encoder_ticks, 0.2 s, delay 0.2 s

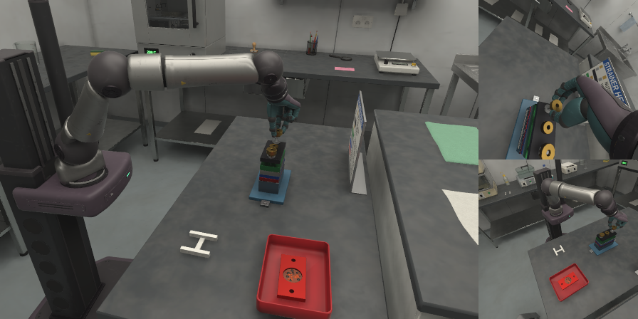R joints 30 44 57 61 -7 67 -54, 641 94 167, 0 0 -100, 42 91 0, 21, tips 16 29 124, 24 64 126, 6 65 125, -10 43 56, -22 42 51. Torso joints 553. Base. Camera 647 -813 573, -11 87 -49, 99 13 1
2387,2550,2696,2743,1972,2809,1438,21,16,29,124,24,64,126,6,65,125,-10,43,56,-22,42,51,553,0,0,2048

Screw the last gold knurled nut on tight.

2392,2552,2696,2758,1973,2795,1435,6,18,46,119,23,56,123,6,57,122,-11,43,56,-21,41,51,553,0,0,2048
